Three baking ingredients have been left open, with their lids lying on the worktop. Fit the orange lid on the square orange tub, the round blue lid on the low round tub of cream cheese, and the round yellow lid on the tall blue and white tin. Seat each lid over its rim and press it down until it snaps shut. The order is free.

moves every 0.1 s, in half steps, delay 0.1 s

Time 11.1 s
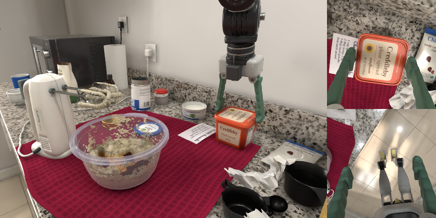C522 R470504258500600500492500400124e438409190 L551563386515598516574500432105e469463369

L500486500
hold
hold
hold
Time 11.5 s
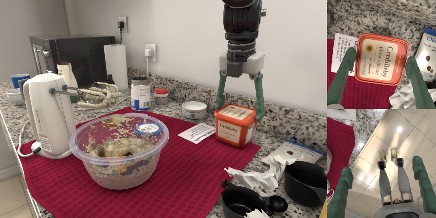C522 R470504258500600500492500400124e438409190 L551561386514598516574500432105e469462369

L500506500
L499510498500500500519
L499508498
L500504500
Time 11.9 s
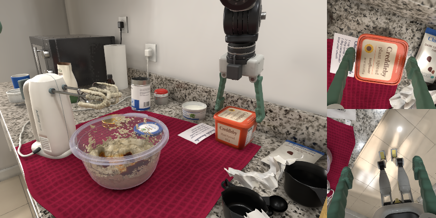C522 R470504258500600500492500400124e438409190 L551563386514598516574500432111e470462369

hold
L500500500
L498484501
L492472502500502500500
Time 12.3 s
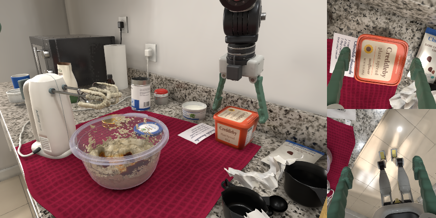C522 R470504258500600500492500400124e438409190 L551562386514598516574500432124e470463369

L472472507503508496500e463474548
L450478511504514494500
L439484516503518492500
L429494518505518491500
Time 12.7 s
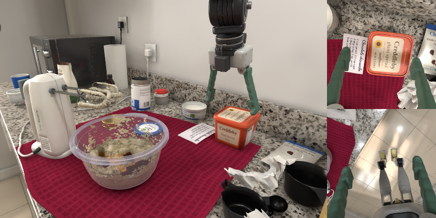C522 R470504258500600500492500400124e438409190 L544556387519597517568499427124e462456379

L422500517505520491500
L416508520505522491500
L406516525506522490500e394522590
L403524528506522490500e386540587
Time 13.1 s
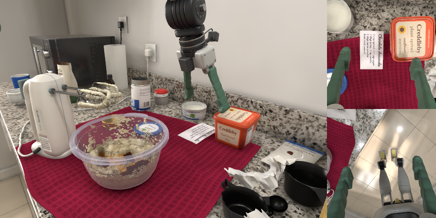C522 R470504258500600500492500400124e438409190 L526557392529594518556498417124e443453398

L406528527505522491500e386556576
L416532524505520491492e392564562
L428536521506516493500
L435536517504514494500
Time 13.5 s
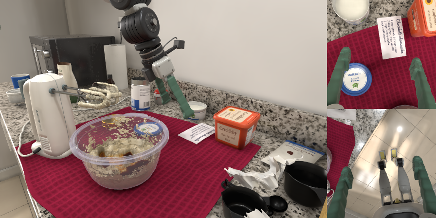C522 R470504258500600500492500400124e438409190 L506563398539591517542499409123e418465416

L436540515504514494500
L437540517504514494500
L442538517504514494500e398602504
L454532515504510494500
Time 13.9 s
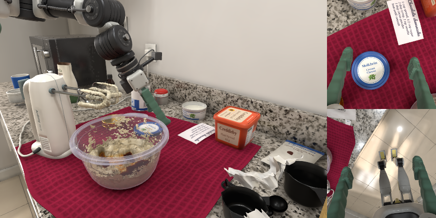C522 R470504258500600500492500400124e438409190 L492572401545588514531499405116e395485422

L466522512503506496500
L486510504
L496504502
L500500500500500500500
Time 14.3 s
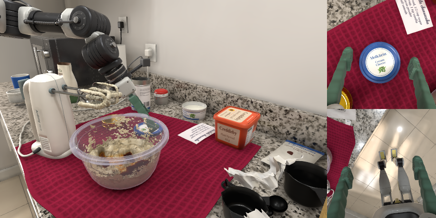C522 R470504258500600500492500400124e438409190 L486576403548587514527500404116e382498421

L500500500
hold
L502502499500500500491
L504510500
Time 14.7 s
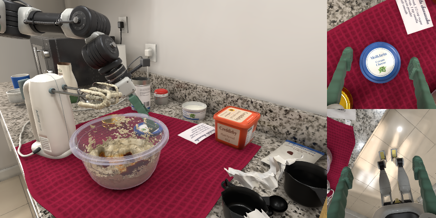C522 R470504258500600500492500400124e438409190 L486576403548587514527500404116e381498421

L507518501500502500500
L505522502
L500520500
L498512501
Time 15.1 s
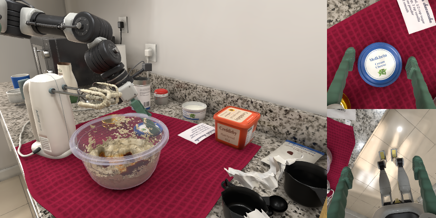C522 R470504258500600500492500400124e438409190 L487580404548587513526500404107e383498421

hold
hold
L500500500500500500460
L500500500500500500460
L500500500500500500460
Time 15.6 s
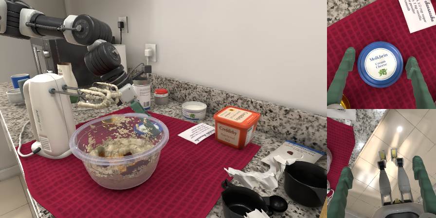C522 R470504258500600500492500400124e438409190 L487581404548587513526500404107e382498421

L500500500500500500460
L500500500500500500490
L500500500500500500490
L500500500500500500490
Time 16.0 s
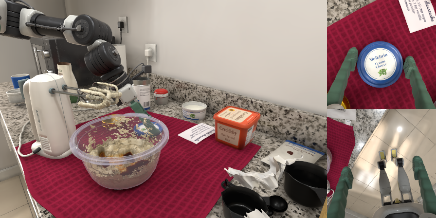C522 R470504258500600500492500400124e438409190 L487581404548587513526500404098e382498421

hold
hold
L500488500
L502470499
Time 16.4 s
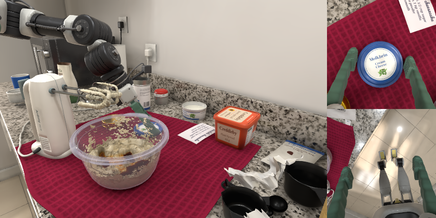C522 R470504258500600500492500400124e438409190 L487581404548587513526500404098e382498421

L499472498
L499486498
hold
hold
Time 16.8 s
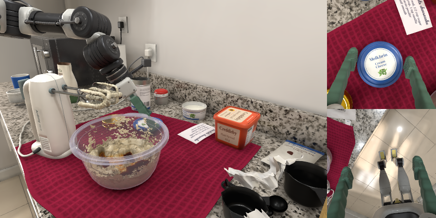C522 R470504258500600500492500400124e438409190 L487576403548587513526500404098e382498421

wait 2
L500500500
hold
L500494500
L500484500
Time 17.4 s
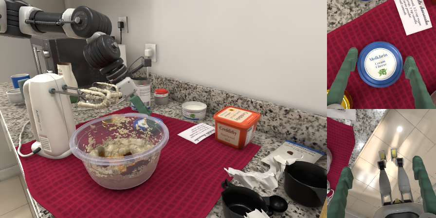C522 R470504258500600500492500400124e438409190 L487576404548587513526500404098e382498421

L500476500
L500472500
L500478500
hold
